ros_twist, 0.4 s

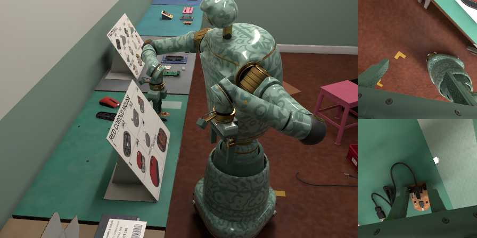R 380 -164 17, 0 0 -100, -63 -78 0, 35. L 339 441 197, 0 0 -100, 0 -100 0, 110. Base. Camera 776 1270 903, -28 -80 -53, -94 34 -1

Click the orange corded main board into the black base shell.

right_twist: {linear: {x: 0.001, y: 0.000, z: 0.011}, angular: {x: 0.01, y: 0.00, z: 0.00}}
right_gripper: {position: 0.026}
left_twist: {linear: {x: 0.000, y: 0.000, z: 0.000}, angular: {x: 0.00, y: 0.00, z: 0.00}}
left_gripper: {position: 0.110}
cmd_vel: {linear: {x: 0.000, y: 0.000}, angular: {z: 0.000}}
